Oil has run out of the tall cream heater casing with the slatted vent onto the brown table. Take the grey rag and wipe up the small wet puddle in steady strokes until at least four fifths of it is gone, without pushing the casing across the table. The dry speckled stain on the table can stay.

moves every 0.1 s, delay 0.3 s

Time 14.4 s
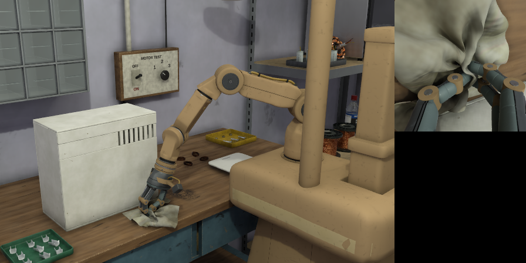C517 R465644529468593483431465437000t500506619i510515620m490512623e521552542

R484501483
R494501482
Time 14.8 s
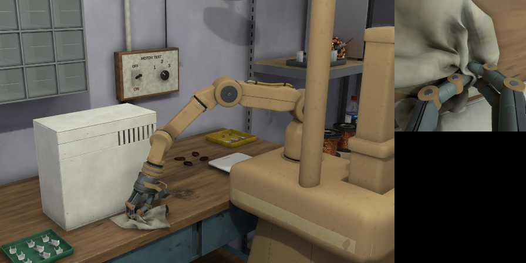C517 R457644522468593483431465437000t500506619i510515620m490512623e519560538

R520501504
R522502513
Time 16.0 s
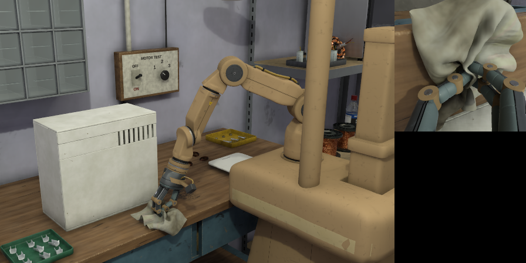C517 R476643530468593483431464437000t500506619i510515621m490512624e523546542

R512453512500500497500
R515460516502499491500
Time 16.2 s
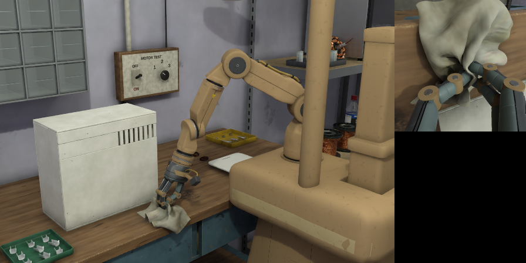C517 R479637532468593483431464437000t500506619i510515621m490512624e526542543

R517470520505499487500
R514481519505500488500
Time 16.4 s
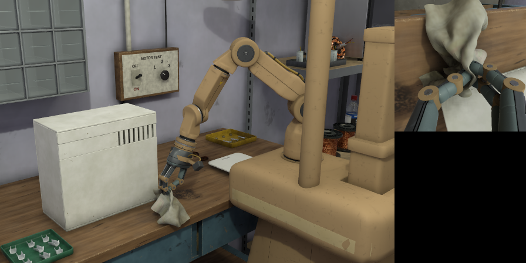C517 R481627534468593482431465437000t500506619i510515621m490512624e531534545

R510490514503501491500
R506496508502501495500
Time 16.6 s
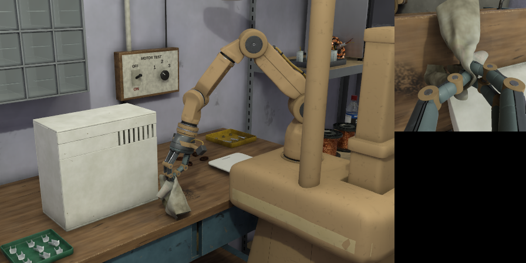C517 R485619538476596484429471436000t500506619i510515621m490512624e537529546

R502499504501500498500
hold
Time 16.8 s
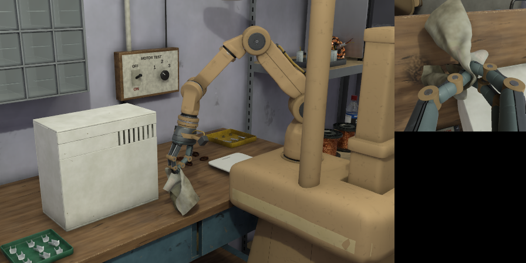C517 R487616541483598487427479435000t500506619i510515621m490512624e539527547

hold
hold
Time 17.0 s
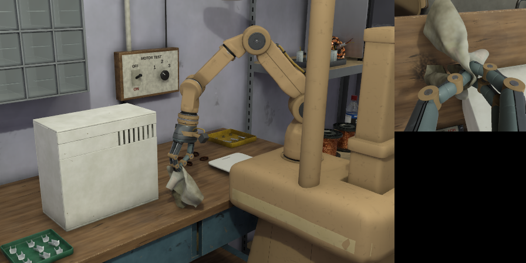C517 R488615542486598488426482436000t500506619i510515621m490512624e539526547

hold
hold
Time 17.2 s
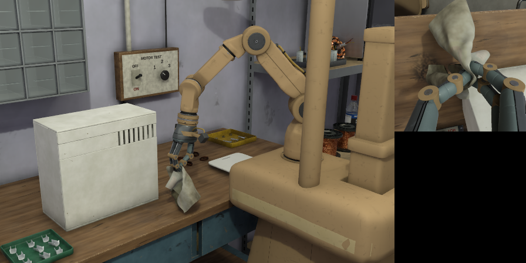C517 R488615542486598488426482435000t500506619i510515621m490512624e539527547

hold
hold
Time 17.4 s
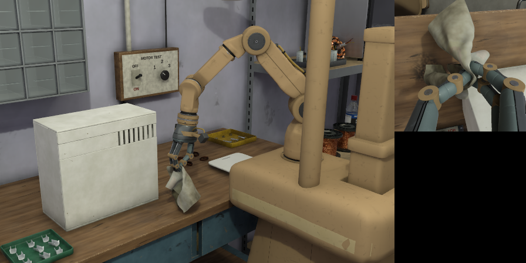C517 R488615542486598488426482435000t500506619i510515621m490512624e539527547

hold
hold
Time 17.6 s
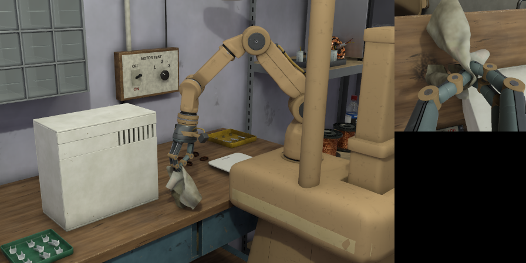C517 R488615542486598488426482435000t500506619i510515621m490512624e539527547

hold
hold
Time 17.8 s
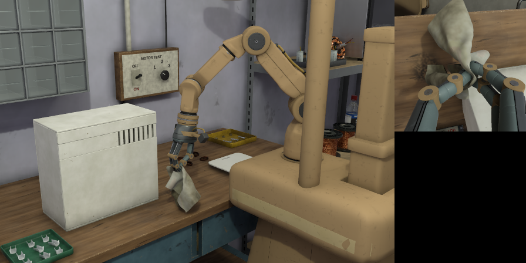C517 R488615542486598488426482435000t500506619i510515621m490512624e539527547

hold
hold
